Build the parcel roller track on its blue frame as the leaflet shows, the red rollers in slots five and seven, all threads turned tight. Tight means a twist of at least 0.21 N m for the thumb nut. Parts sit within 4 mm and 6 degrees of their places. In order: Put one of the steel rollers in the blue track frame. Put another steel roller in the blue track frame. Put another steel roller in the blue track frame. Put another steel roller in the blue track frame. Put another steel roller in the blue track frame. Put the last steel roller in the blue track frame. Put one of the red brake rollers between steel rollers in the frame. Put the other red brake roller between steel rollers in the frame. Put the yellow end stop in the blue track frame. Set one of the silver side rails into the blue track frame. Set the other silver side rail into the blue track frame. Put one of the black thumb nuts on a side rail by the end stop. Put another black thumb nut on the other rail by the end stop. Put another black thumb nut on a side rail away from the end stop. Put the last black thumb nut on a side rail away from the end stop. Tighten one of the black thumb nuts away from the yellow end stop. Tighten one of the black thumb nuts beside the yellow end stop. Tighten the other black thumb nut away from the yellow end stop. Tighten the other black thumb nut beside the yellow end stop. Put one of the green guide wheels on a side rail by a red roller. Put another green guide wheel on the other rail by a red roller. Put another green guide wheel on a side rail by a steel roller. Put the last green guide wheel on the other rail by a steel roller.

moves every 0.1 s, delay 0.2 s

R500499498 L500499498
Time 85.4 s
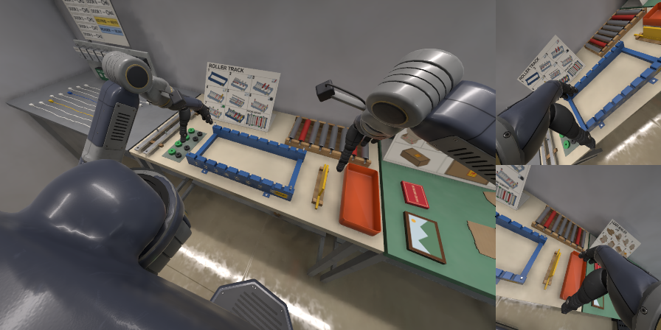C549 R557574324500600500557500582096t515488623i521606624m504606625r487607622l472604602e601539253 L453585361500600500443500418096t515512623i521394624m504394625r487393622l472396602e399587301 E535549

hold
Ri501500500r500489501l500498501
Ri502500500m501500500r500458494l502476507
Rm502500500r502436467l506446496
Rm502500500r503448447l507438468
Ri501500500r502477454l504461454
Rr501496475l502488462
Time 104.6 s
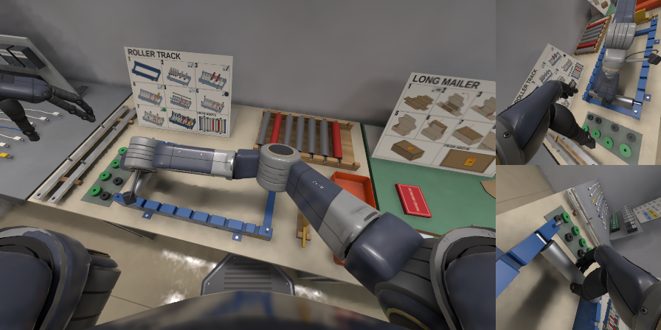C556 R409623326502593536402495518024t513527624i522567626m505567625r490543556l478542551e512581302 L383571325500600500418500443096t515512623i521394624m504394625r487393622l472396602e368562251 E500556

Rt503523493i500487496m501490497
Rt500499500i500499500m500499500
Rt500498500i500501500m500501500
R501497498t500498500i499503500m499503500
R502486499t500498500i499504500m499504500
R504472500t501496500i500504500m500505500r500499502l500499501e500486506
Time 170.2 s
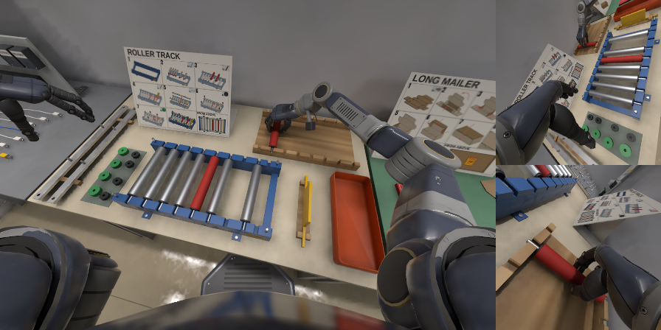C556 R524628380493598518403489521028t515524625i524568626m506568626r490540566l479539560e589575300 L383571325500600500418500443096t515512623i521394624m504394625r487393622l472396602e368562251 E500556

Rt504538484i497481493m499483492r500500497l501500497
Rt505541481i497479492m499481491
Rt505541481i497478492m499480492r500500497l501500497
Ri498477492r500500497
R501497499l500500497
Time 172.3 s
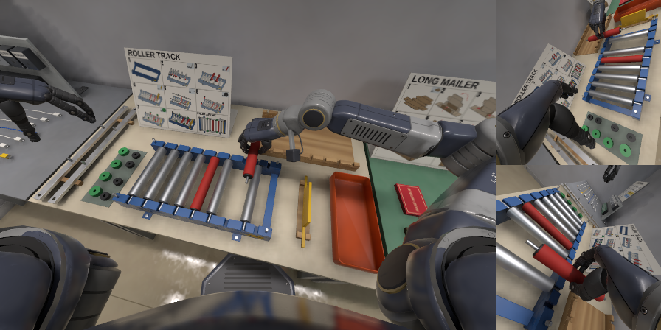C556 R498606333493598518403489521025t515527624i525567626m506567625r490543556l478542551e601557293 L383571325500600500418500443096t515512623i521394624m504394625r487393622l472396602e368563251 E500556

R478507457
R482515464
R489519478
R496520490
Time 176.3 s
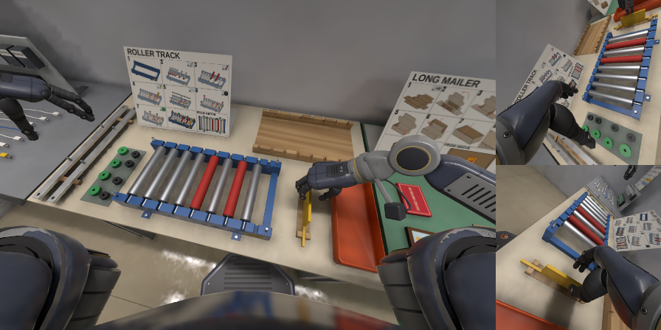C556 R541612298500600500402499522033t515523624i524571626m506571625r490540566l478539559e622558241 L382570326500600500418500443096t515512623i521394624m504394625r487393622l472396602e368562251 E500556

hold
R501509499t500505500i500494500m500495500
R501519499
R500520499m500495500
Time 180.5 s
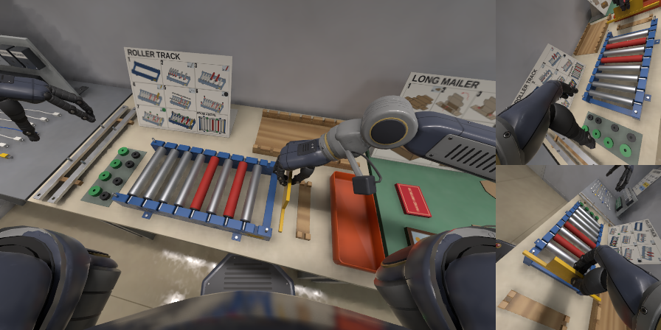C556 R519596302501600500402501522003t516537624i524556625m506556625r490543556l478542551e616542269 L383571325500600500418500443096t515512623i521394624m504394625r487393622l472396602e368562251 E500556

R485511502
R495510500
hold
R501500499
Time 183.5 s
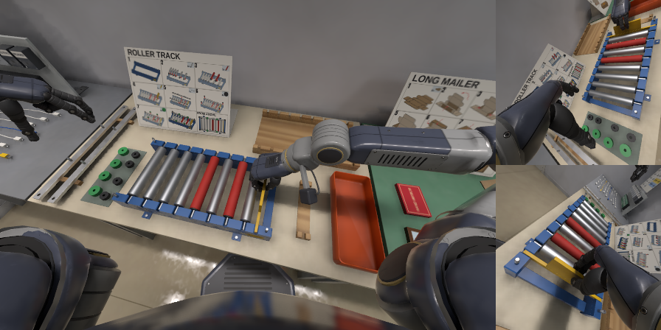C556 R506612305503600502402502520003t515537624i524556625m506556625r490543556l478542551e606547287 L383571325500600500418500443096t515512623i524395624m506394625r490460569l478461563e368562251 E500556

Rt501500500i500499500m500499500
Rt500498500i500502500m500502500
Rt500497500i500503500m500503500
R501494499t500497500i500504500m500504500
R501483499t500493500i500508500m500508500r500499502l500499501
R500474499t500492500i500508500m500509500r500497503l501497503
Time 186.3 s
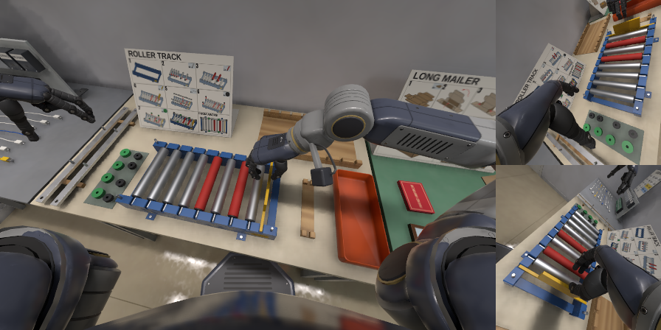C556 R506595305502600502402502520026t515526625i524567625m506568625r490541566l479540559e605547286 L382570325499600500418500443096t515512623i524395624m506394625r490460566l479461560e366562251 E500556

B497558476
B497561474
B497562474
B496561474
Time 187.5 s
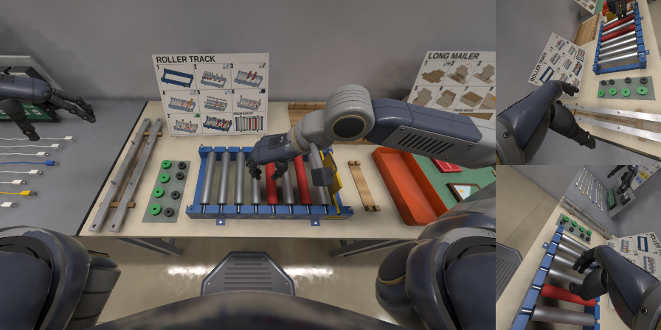C556 R507595305503600502402503520026t515526625i524567625m506568625r490541566l479540559e608547286 L383571325500600500418500443096t515512623i524395624m506394625r490460566l479461560e369562251 E500556

hold
hold
hold
hold
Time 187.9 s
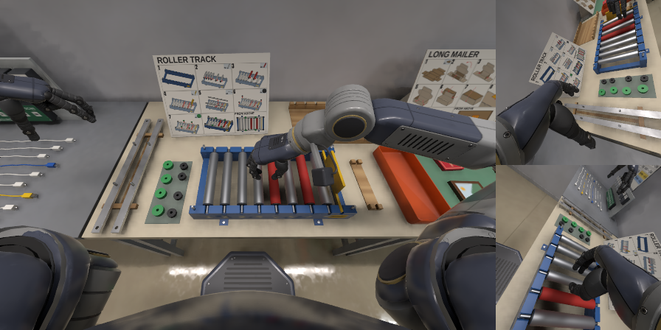C556 R507595305503600502402502521026t515526625i524567625m506568625r490541566l479540559e607547286 L383571325500600500418500443096t515512623i524395624m506394625r490460566l479461560e368562251 E500556

hold
hold
hold
R514499501500498500500 L503504501500502500500t500494501i500510501m500507500
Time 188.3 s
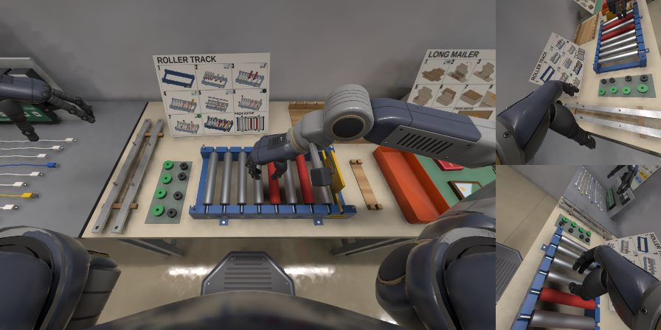C556 R506595305503600502402502520026t515526625i524567625m506568625r490541566l479540559e607547286 L383571325500600500418500443096t515512623i524395624m506394625r490460566l479461560e368562251 E500556

R529499503500497500500 L505509503500505500500t500488501i500515501m500512500e500498502
R540499505500496501500 L507512505500507500500t500489501i500514500m500512500e500497501
R547499506500495501500 L507513505500508500500t500487500i500511500m500512500e501501505
R550499507499494500500 L508516506500509500500t500487500i500512500m500512500e502505509
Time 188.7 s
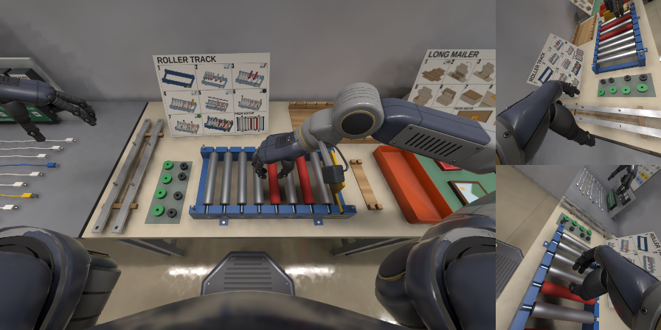C556 R512595306503600502402502518026t515526625i524567625m506568625r490541566l479540559e611550281 L384573326500600500416500446089t515507624i524404626m506400625r490460566l479461560e368562251 E500556

R551500507499494500500 L507517507500509500500t500487500i500513500m500512500
R551500507499494500500e509514469 L507517507501509500500t500487500i500512500m500512500
R551499507499494500500e505508476 L507517506501509500500t500489500i500505500m500512500
R550499507500494500500e503506481 L507516506500508501500t500491500i500505500m500505500
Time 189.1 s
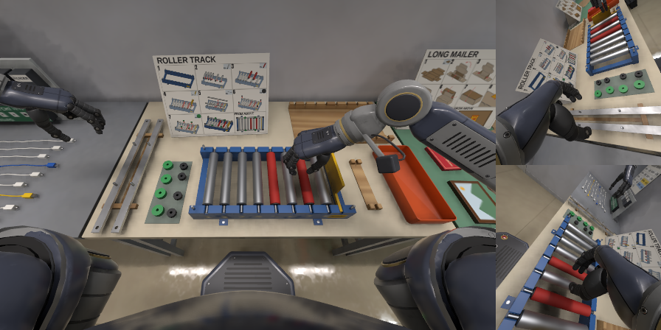C556 R533595310501600502401501510026t515526625i524567625m506568625r490541566l479540559e619559263 L386580329500600499410500457058t515491624i524420625m506415625r490460566l479461560e368564255 E500556

R551499507500494499500e503503484 L507516507500508501500t500498500m500505500
R551499507499494499500e502501489 L507517507500509500500t500498500i500502500
R551499508499495500500e501499493 L507517507500509500500t500494499i500504499m500505499r500500499l500500499
R551499508499495500500 L507518507500509500500t500498500i499500500m501501500r501500500
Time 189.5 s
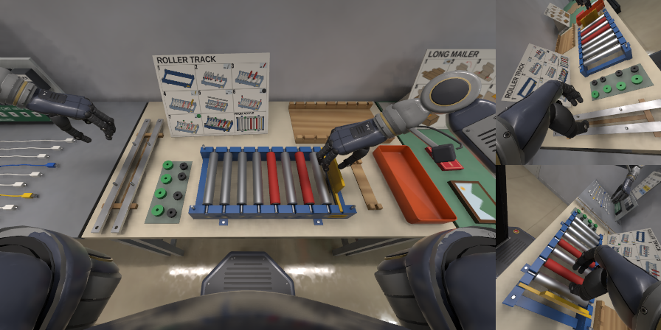C556 R555594313500600502400500501026t515526625i524567625m506568625r490541566l479540559e621562253 L389588333500600500405500469039t515480624i524427625m506425625r490460566l479461560e370567259 E500556

R551499507500494499500 L507519506500509500500t500494499i500503500m500504499r500500499
R550499508500494499500e500494505 L507520506500509500500t500502500i500498500m500499500r500500501
R549500508499494499500e500484507 L507522506500508500500
R547501507499494499500e501471507 L506524505501507500500
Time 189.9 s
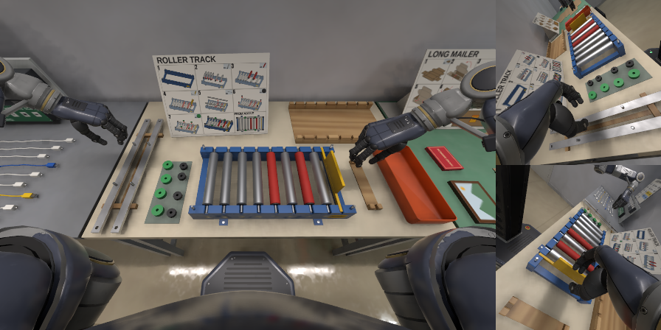C556 R578594316500600501400500492026t515526625i524567625m506568625r490541566l479540559e621563250 L392596336500600500401500483033t515477624i523429625m506429625r490460566l479461559e372570264 E500556

R543503506500495499500e500474509 L505524505501507500500
R530508504500497499500e499491509 L504524504500505500500
R515513503500498499500e499501506 L503523503500504500500
R506510500 L502523501500503500500
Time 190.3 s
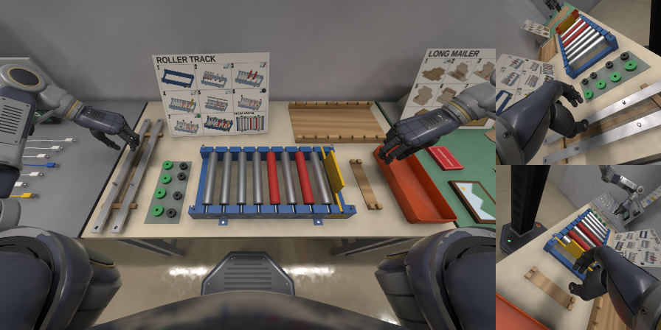C556 R599594319499600500401499484026t515526625i524567625m506568625r490541566l479540559e621554253 L395606339500600500400500495035t515478624i524428625m506428625r490460566l479461559e374574268 E500556

L501520500500502500500
R500499499 L500517500e503505500
L500515499e502503500
L500511499
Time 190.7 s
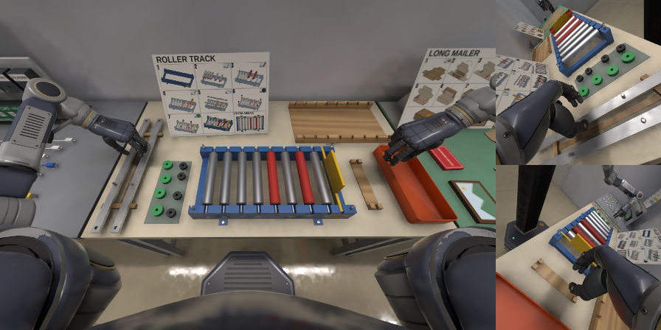C556 R603598320500600500402500482026t515526625i524567625m506568625r490541566l479540559e621554254 L396616340500600500400500500035t515478624i524428625m506428625r490460567l479461559e376577270 E500556

L500508499
R499500499 L500504499
hold
hold
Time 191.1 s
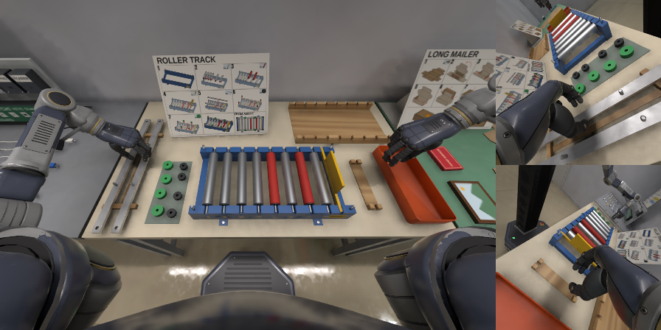C556 R603599320500600500402500482026t515526625i524567625m506568625r490541566l479540559e621555254 L396622340500600500400500500035t515478624i524428625m506428625r490460567l479461559e377580269 E500556

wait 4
R499499499
hold
hold
R500500499
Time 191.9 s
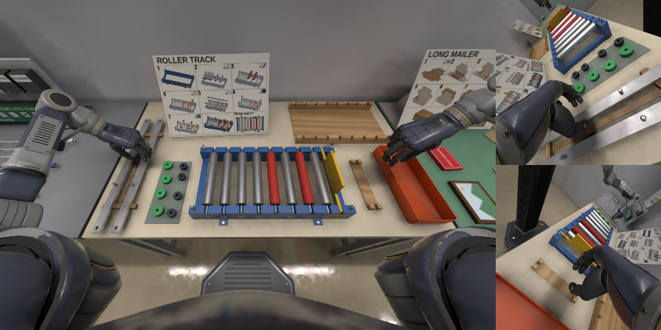C556 R603599320500600500402500482026t515526625i524567625m506568625r490541566l479540559e621555254 L396623340500600500400500500035t515478624i524428625m506428625r490460567l479461559e377580269 E500556

L500501499
L499508499
L499515499501500500500
L499516499
L499513499
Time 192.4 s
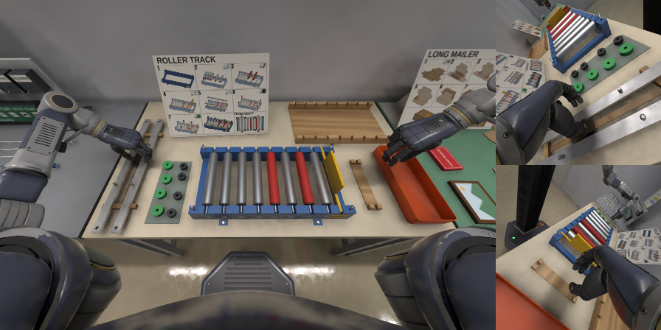C556 R602599320500600500402500482026t515526625i524567625m506568625r490541566l479540559e621555254 L395625340500600500400500500035t515478624i524428625m506428625r490460567l479461559e377581269 E500556

L500507499
hold
hold
hold
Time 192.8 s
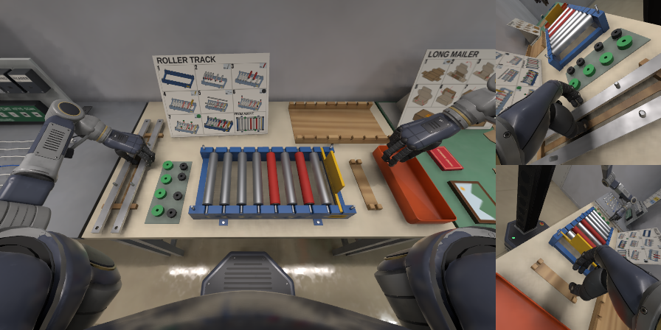C556 R603599320500600500402500483026t515526625i524567625m506568625r490541566l479540559e621555254 L395630340500600500400500500035t515478624i524428625m506428625r490460567l479461559e378583269 E500556

Lt500496500i500503500m500504500
hold
Li500503500m500504500
Lt500497500i500503500m500504500
Lt500497500i500503500m500504500
Li500503500m500504500
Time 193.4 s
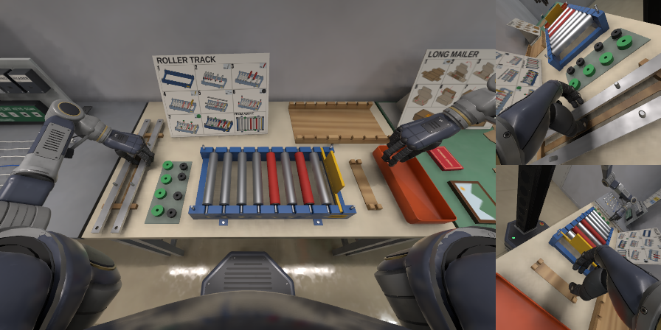C556 R602599320500600500402500482026t515526625i524567625m506568625r490541566l479540559e621555254 L395630340500600501400500500029t515475624i524430625m506432625r490460567l479461559e378583269 E500556

Lt500497500i500503500m500499500
Lt500497500i500503500
Li500503500
Li500501500m500502500r500500499
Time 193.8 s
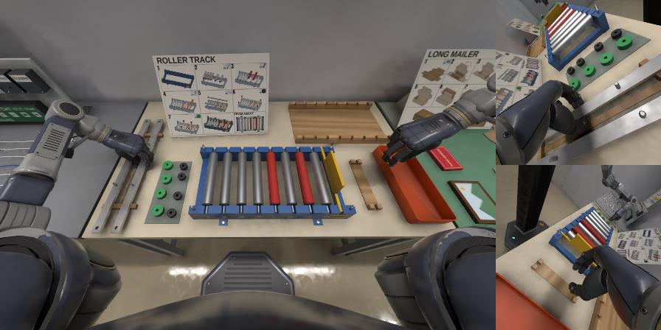C556 R602599320500600500402500482026t515526625i524567625m506568625r490541566l479540559e621555254 L395630340500600501400500500023t515472624i524434625m506434625r490460567l479461559e378583269 E500556

Lt501488497i499505499m500507498r500500497l500499498
Lt502479493i498510497m500511496l501500497
Lt502477491i498512496m500511495r500500497l501499497
Lt502477492i498513496m499512496r500500497l501499498
L500492499m499512496r500500497l501500498
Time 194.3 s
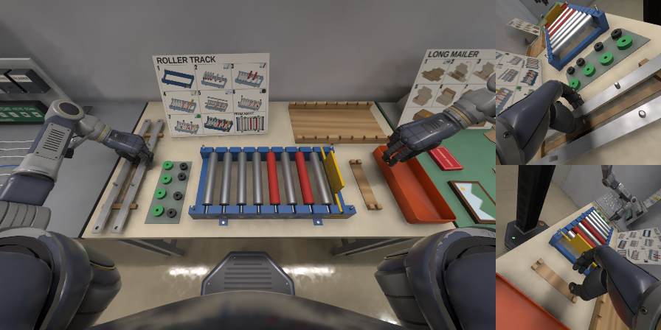C556 R602599320500600500402500482026t515526625i524567625m506568625r490541566l479540559e621555254 L395630340500600500400500500019t515469624i523435625m506435625r490460564l479461557e378583269 E500556

L501479499r500500497l500500498
L501466494i499512496r500500497l500500498e492485497
L501457484
L502456473500499500500r500499497l500499498
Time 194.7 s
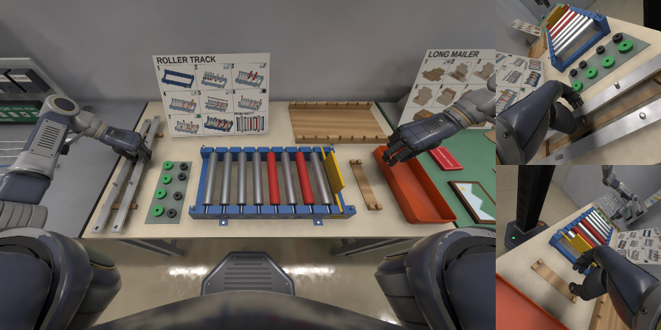C556 R603599320500600500402500482026t515526625i524567625m506568625r490541566l479540559e621555254 L396624340500600501400500500018t515469624i523435625m506436625r490460561l479460554e378582269 E500556

L504460465500497500500e487488470
L508469466499492500500e487485466
L515479475499486499500r500499499l500499499e493495469
L519487484500483499500e498505475
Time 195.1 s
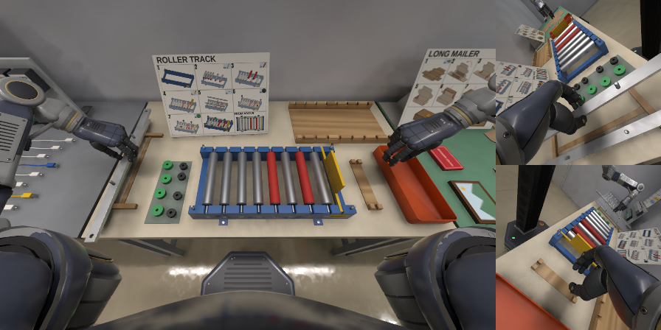C556 R603598320500600500402500482026t515526625i524567625m506568625r490541566l479540559e621554254 L397606328499600501400499496018t515469624i523436625m506436625r490459558l479459552e372576259 E500556

L520493490500482499500e500507480
L520496494500482499500t502477491r499499499e500505482
L521498496500482500500e502509487
L521498498500482500500e504513492
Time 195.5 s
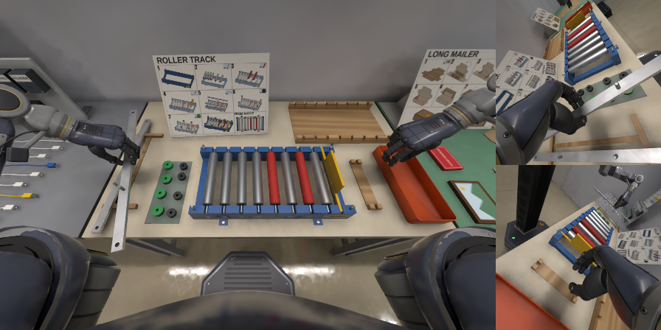C556 R603599320500600500402500483026t515526625i524567625m506568625r490541566l479540559e621555254 L405602322500600500404500471018t515469624i523436625m506436625r490458557l478458551e370576247 E500556

L522498499500481500500e503510493
L524499501500481500500e501503495
L526499502500482499500
L528498503500482499500
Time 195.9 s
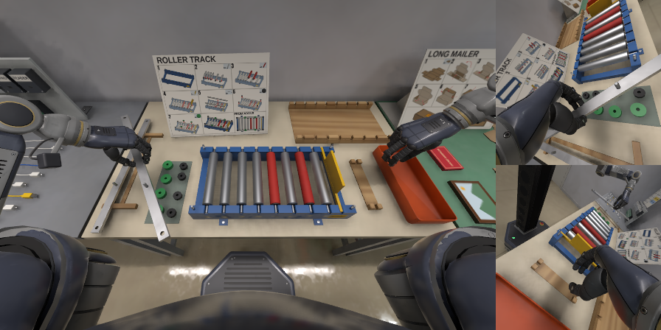C556 R603599320500600500402500482026t515526625i524567625m506568625r490541566l479540559e621554254 L415602321499600500416499445018t515469624i523436625m506436625r490458556l478458551e371580242 E500556

L530498504500482499500
L532499506500482499500
L534499507500482499500
L536498509500482500500e499490532
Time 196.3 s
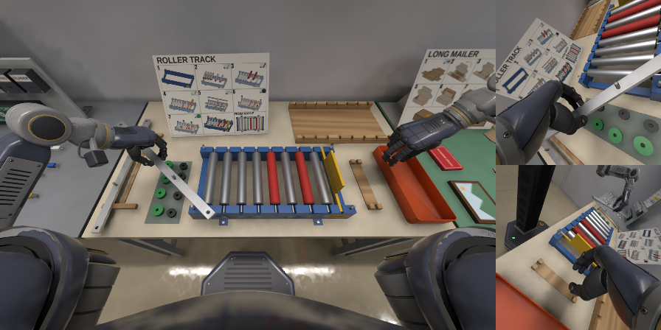C556 R602599320500600500402500482026t515526625i524567625m506568625r490541566l479540559e621555254 L427602323500600500435500424018t515469624i523436625m506436625r490458556l478458551e371581244 E500556

L538499510500482500500e502486542
L541499512500481499500
L543498513500481499500
L545498514501482499500
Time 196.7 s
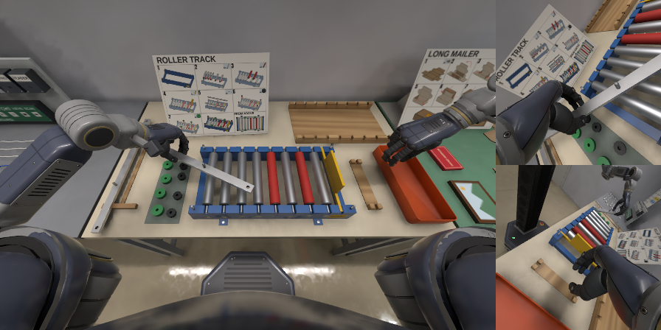C556 R602599320500600500402500482026t515526625i524567625m506568625r490541566l479540559e621554254 L444602328500600499457499410018t515469624i523436625m506436625r490458556l478458551e372576258 E500556

L548498515501482499500
L550498515500484499500e544487563
L550498514500486500500e550481557
L550499514500489500500e552482548
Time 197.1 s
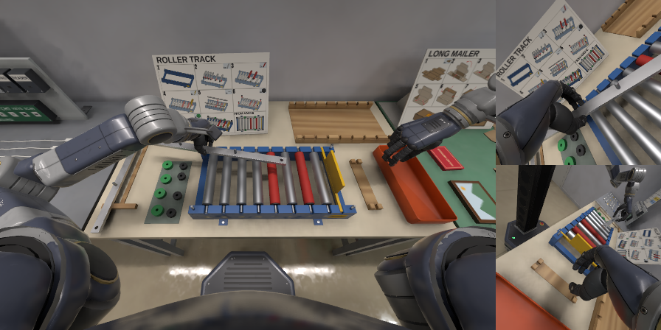C556 R602598320500600500402500482026t515526625i524567625m506568625r490541566l479540559e621554254 L464602335501600500483500401018t515469624i523436625m506436625r490458556l478458551e383572285 E500556

L550499514500492499500e553489538
L550498514501495499500e553492530
L549498513e551494523
L548500512e547497517
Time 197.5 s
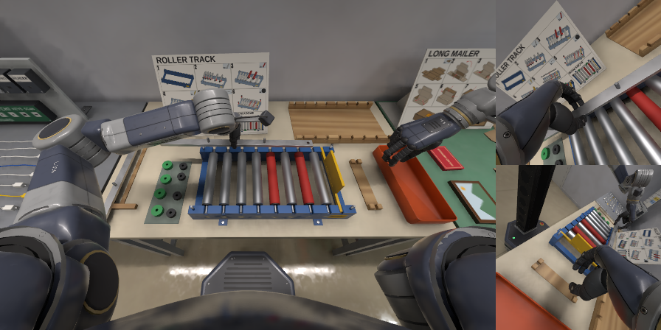C556 R602599320500600500402500482026t515526625i524567625m506568625r490541566l479540559e620555254 L487602341501600500499500400018t515469624i523436625m506436625r490458556l478458551e405566306 E500556

L545502512500500499500e545498512
L534507509e533501507
L518514504e519504503
L506514501e507508500
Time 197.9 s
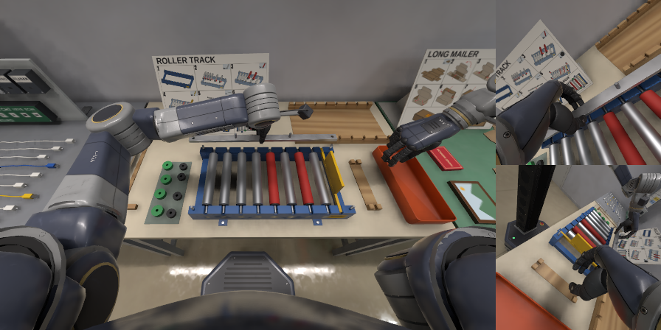C556 R602599320500600500402500482026t515526625i524567625m506568625r490541566l479540559e620555253 L508604347502600500500500400018t515469624i523436625m506436625r490458556l478458551e426564314 E500556

Le501506499
hold
L499499499
hold
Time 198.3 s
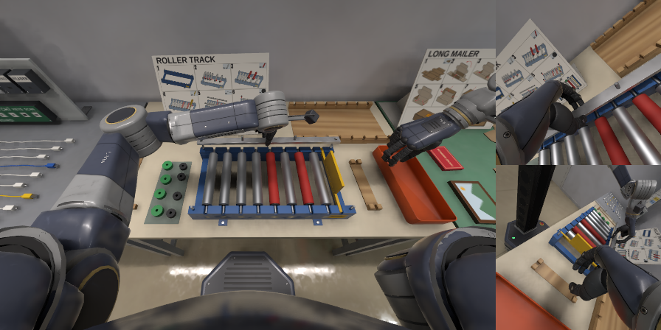C556 R602599320500600500402500482026t515526625i524567625m506568625r490541566l479540559e620555253 L511608348502600500500500400018t515469624i523436625m506436625r490458556l478458551e431566315 E500556

L499500499
L499502499
L499503498
L499503498
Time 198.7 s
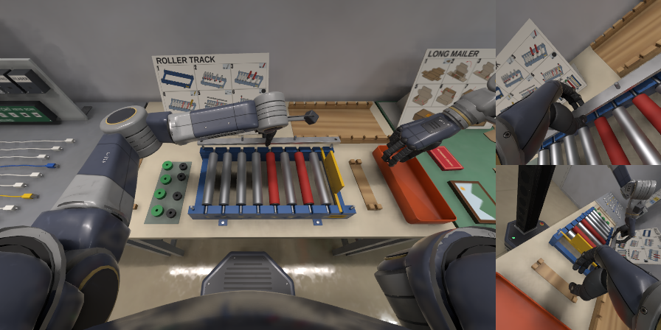C556 R602599320500600500402500482026t515526625i524567625m506568625r490541566l479540559e620555253 L511609348502600500500500400018t515469624i523436625m506436625r490458556l478458551e431566315 E500556

L499503499
L499504499
L498504499
L498503499
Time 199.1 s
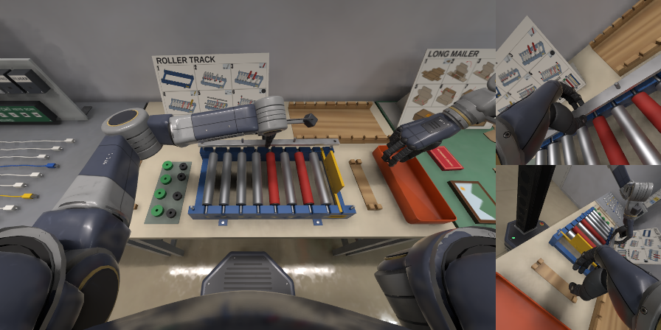C556 R602599320500600500402500482026t515526625i524567625m506568625r490541566l479540559e620555254 L511611348502600500500500400018t515469624i523436625m506436625r490458556l478458551e431568315 E500556

L499503499
L499504499
L499504499
L499504499e500500500
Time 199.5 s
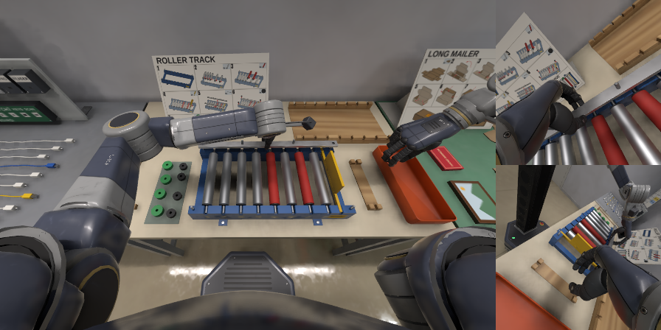C556 R602599320500600500402500482026t515526625i524567625m506568625r490541566l479540559e620555253 L511613348502600500500500400018t515469624i523436625m506436625r490458556l478458551e431569314 E500556

L499503499e501500500
L499503499e501501500
L499503499e501501500
L499504499e501501500
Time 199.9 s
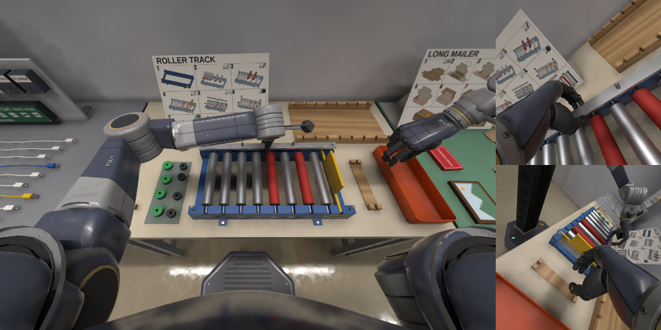C556 R602599320500600500402500482026t515526625i524567625m506568625r490541566l479540559e620555253 L511616348502600500500500400018t515469624i523436625m506436625r490458556l478458551e431570314 E500556

L499504499
L499504499
L499502499
hold
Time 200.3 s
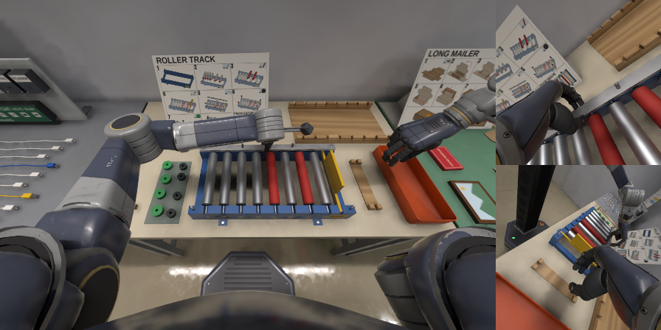C556 R602599320500600500402500482026t515526625i524567625m506568625r490541566l479540559e620555254 L511618348502600500500500400018t515469624i523436625m506436625r490458556l478458551e431570314 E500556

hold
Lt501488497i499506499m500506498
Lt501500500i500501500m500501500
Lt500502500i500499500m500499500
L499497498t500502500i500497500m500497500
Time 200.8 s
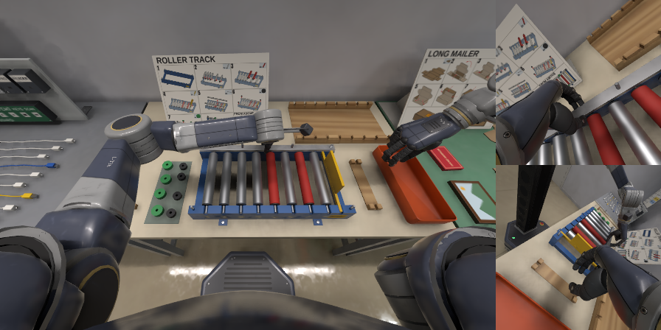C556 R602599320500600500402500482026t515526625i524567625m506568625r490541566l479540559e620555254 L511618348502600500500500400019t515469624i523435625m506435625r490458556l478458551e431571314 E500556

L499486498t500503500i500496500m500496500
L496473499500501500500t500506500i500493500m500494500r500501502l500501502
L484467498500505501500t500506500i500496500r500501504l500502504
L469468497500510501500t500505500l500501503e465485495
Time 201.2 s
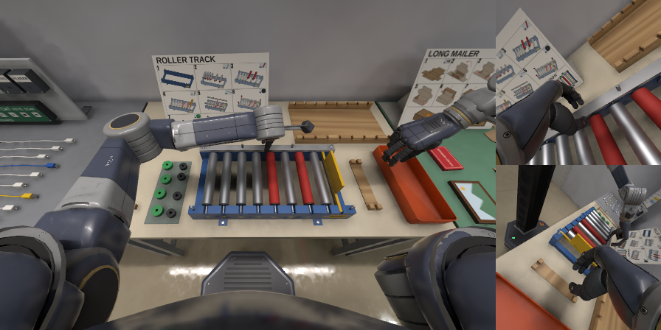C556 R602599320500600500402500483026t515526625i524567625m506568625r490541566l479540559e620555254 L511614348502600500499500400026t515472624i523432625m506432625r490458556l478458551e431570314 E500556

L456480496500515500500r500501506l501502503e447493486
L448493496500518500500l501502503e438504476
L446500495500518500500r500501505l501501503e438509468
L447500495500518500500r500500502e444508463
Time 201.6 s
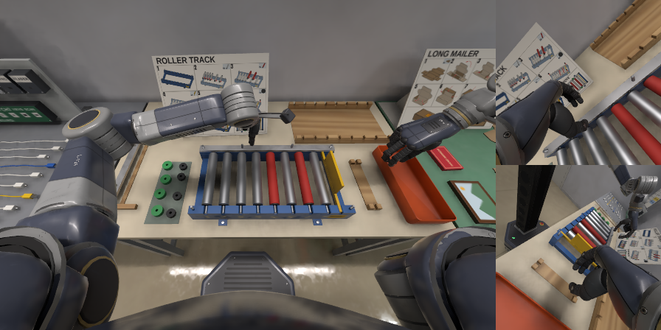C556 R602599320500600500402500483026t515526625i524567625m506568625r490541566l479540559e620555254 L496604347501600500482500402035t515478624i523428625m506428626r490460562l478461556e416565312 E500556

L447500495500519500500r500500502l500500501e448508457
L446500495500519500500l500500501e453508453
L446500496500518500500l500500501e462508454
L446500496500518500500e471509456
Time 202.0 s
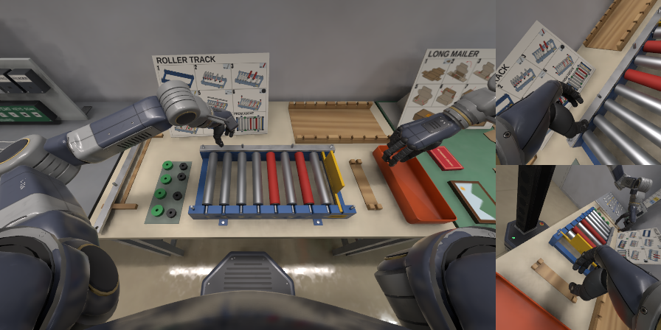C556 R602599320500600500402500483026t515526625i524567625m506568625r490541566l479540559e620555254 L473604346501600500455500411035t515478624i523428625m506428626r490460566l479461558e391568295 E500556

L445500496500519501500e478508460
L445501495500519501500l501500501e484509464
L446501495500519500500e489509470
L447500496500519500500
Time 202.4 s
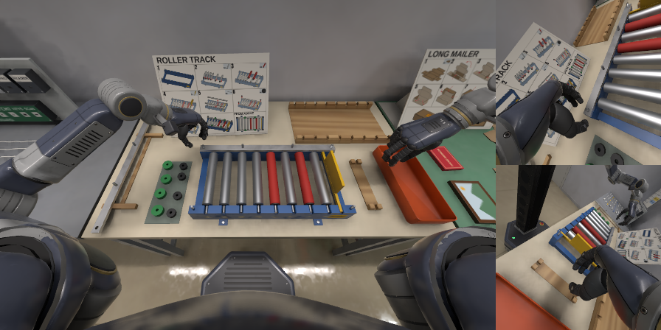C556 R602599320500600500402500483026t515526625i524567625m506568625r490541566l479540559e621555254 L449604344501600500432501427035t515478624i523428625m506428626r490460566l478461559e377572275 E500556

L447500496500519501500
L446500496500519501500
L446501495500519501500e497495496
L447501495500519501500e498492501
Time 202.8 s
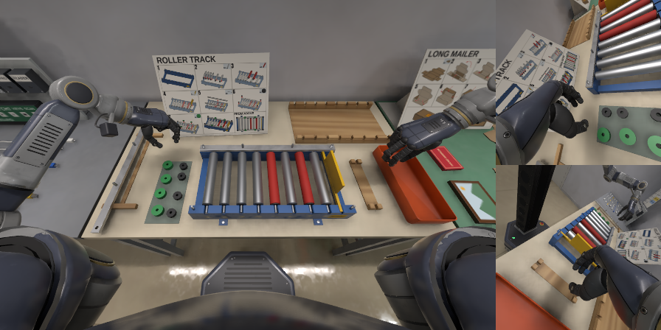C556 R602599320500600500402500483026t515526625i524567625m506568625r490541566l479540559e621555254 L425604343501600500414501449035t515478624i523428625m506428626r490460566l479461560e373576264 E500556

L446500496500519501500e499489506
L447501496500519501500e500486511
L448506496500518501500e502488514
L452513496500517501500e504490517
